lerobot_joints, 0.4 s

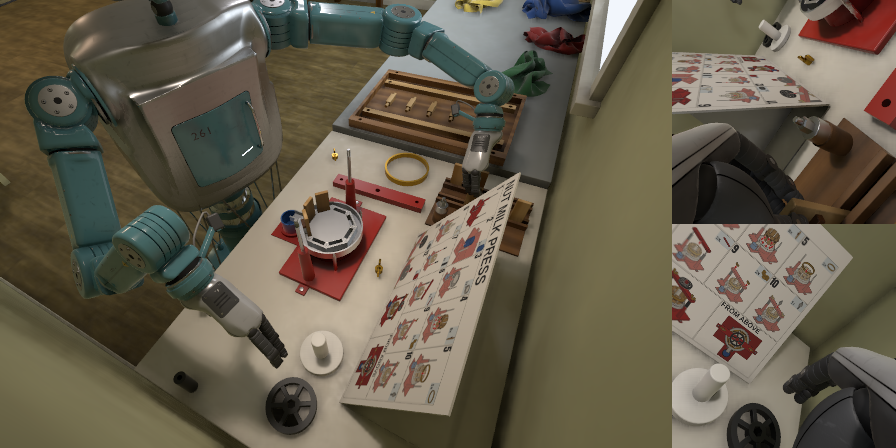R joints 53 23 -19 105 29 -99 16, 587 -218 934, 0 0 -100, 98 17 0, 96, tips 15 -12 123, 21 105 125, 4 106 125. L joints 88 54 -86 61 120 -56 -81, 624 373 860, 23 8 -97, -33 94 0, 4, tips 15 -36 124, 21 -54 125, 4 -55 125. Torso joints 241. Base. Camera 862 -243 1482, -49 39 -78, 68 73 -6
{"right_j1.pos": 52.8, "right_j2.pos": 22.8, "right_j3.pos": -18.7, "right_j4.pos": 104.8, "right_j5.pos": 29.3, "right_j6.pos": -99.2, "right_j7.pos": 16.1, "right_grip.pos": 100, "right_thumb_x.pos": 15.0, "right_thumb_y.pos": -12.3, "right_thumb_z.pos": 122.8, "right_index_x.pos": 21.3, "right_index_y.pos": 104.5, "right_index_z.pos": 124.7, "right_middle_x.pos": 4.1, "right_middle_y.pos": 106.1, "right_middle_z.pos": 125.4, "left_j1.pos": 88.4, "left_j2.pos": 53.8, "left_j3.pos": -86.4, "left_j4.pos": 60.9, "left_j5.pos": 120.0, "left_j6.pos": -56.2, "left_j7.pos": -80.8, "left_grip.pos": 4, "left_thumb_x.pos": 15.4, "left_thumb_y.pos": -36.1, "left_thumb_z.pos": 123.8, "left_index_x.pos": 21.3, "left_index_y.pos": -54.3, "left_index_z.pos": 125.1, "left_middle_x.pos": 4.0, "left_middle_y.pos": -55.0, "left_middle_z.pos": 125.2, "t1.pos": 241.0, "forward.pos": 0.0, "left.pos": 0.0, "turn_left.pos": 0.0}

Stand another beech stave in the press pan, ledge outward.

{"right_j1.pos": 52.8, "right_j2.pos": 22.8, "right_j3.pos": -18.7, "right_j4.pos": 104.8, "right_j5.pos": 29.3, "right_j6.pos": -99.2, "right_j7.pos": 16.1, "right_grip.pos": 100, "right_thumb_x.pos": 15.0, "right_thumb_y.pos": -12.4, "right_thumb_z.pos": 122.7, "right_index_x.pos": 21.3, "right_index_y.pos": 105.8, "right_index_z.pos": 124.1, "right_middle_x.pos": 4.3, "right_middle_y.pos": 106.3, "right_middle_z.pos": 125.5, "left_j1.pos": 88.7, "left_j2.pos": 53.9, "left_j3.pos": -86.4, "left_j4.pos": 61.1, "left_j5.pos": 119.9, "left_j6.pos": -56.4, "left_j7.pos": -80.5, "left_grip.pos": 0, "left_thumb_x.pos": 16.3, "left_thumb_y.pos": -47.4, "left_thumb_z.pos": 120.3, "left_index_x.pos": 20.2, "left_index_y.pos": -45.3, "left_index_z.pos": 122.1, "left_middle_x.pos": 4.0, "left_middle_y.pos": -50.9, "left_middle_z.pos": 123.4, "t1.pos": 241.1, "forward.pos": -0.1, "left.pos": 0.0, "turn_left.pos": 0.0}
